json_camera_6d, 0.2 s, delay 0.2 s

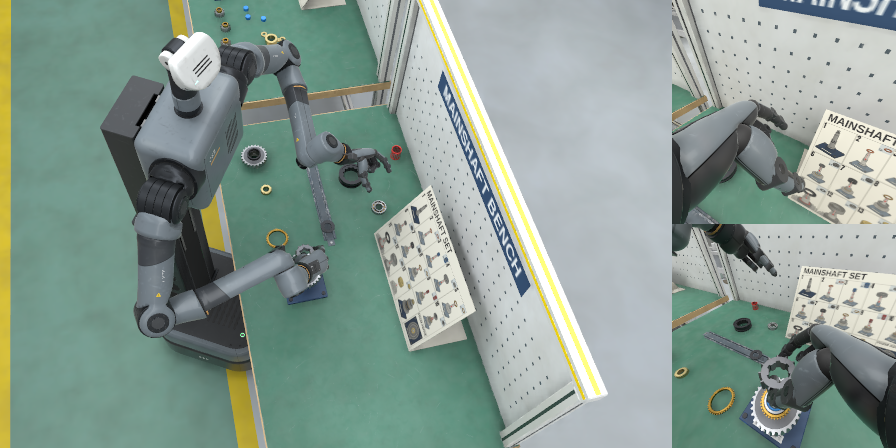R -86 93 1908, -31 -7 95, 91 -29 28, 31, tips 17 14 124, 26 77 125, 6 45 64, -14 42 56. L 125 -140 1964, 46 76 46, -57 65 -50, 52, tips 17 0 123, 28 -93 125, 6 -43 75, -13 -40 66. Base. Camera 1922, 6 -48 -87
{"right": {"position": [-0.086, 0.093, 1.908], "rotation": [-0.259, -0.953, -0.154, 0.914, -0.294, 0.279], "gripper": 0.031, "thumb": [0.017, 0.014, 0.124], "index": [0.026, 0.077, 0.125], "middle": [0.006, 0.045, 0.064], "ring": [-0.014, 0.042, 0.056]}, "left": {"position": [0.125, -0.140, 1.964], "rotation": [0.679, 0.036, -0.734, -0.572, 0.652, -0.497], "gripper": 0.052, "thumb": [0.017, 0.000, 0.123], "index": [0.028, -0.093, 0.125], "middle": [0.006, -0.043, 0.075], "ring": [-0.013, -0.040, 0.066]}, "base": [0.000, 0.000, 0.000]}

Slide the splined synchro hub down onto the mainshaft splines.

{"right": {"position": [-0.092, 0.100, 1.939], "rotation": [-0.262, -0.953, -0.155, 0.914, -0.296, 0.278], "gripper": 0.016, "thumb": [0.021, 0.036, 0.120], "index": [0.024, 0.056, 0.120], "middle": [0.006, 0.045, 0.063], "ring": [-0.013, 0.042, 0.056]}, "left": {"position": [0.125, -0.139, 1.964], "rotation": [0.678, 0.038, -0.734, -0.573, 0.652, -0.496], "gripper": 0.052, "thumb": [0.016, 0.000, 0.123], "index": [0.028, -0.093, 0.125], "middle": [0.006, -0.043, 0.075], "ring": [-0.013, -0.040, 0.066]}, "base": [0.000, 0.000, 0.000]}
